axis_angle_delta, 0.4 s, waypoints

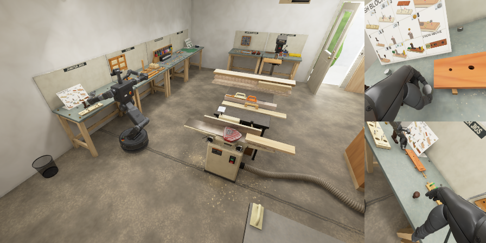R 339 -430 1066, 0 0 -100, 88 48 0, 96, tips 15 -12 123, 21 106 124, 4 106 125, -13 107 122, -28 104 102. L 644 138 869, 11 -23 -97, -91 -42 0, 13, tips 15 -27 124, 16 -66 125, 7 -44 67, -10 -40 59, -21 -40 54. Base. Camera -1887 1659 2289, 37 -71 -59, -89 -45 -1

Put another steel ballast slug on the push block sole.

right position: 0.0 0.0 0.0
left position: 0.0 0.0 0.4; gripper: 0.0; thumb: 0.2 -1.9 -0.5; index: 0.3 1.8 -0.6; middle: 0.0 0.0 -0.3; ring: 0.0 -0.1 -0.2; little: 0.0 -0.1 -0.2
base: 0.0 0.0 0.0
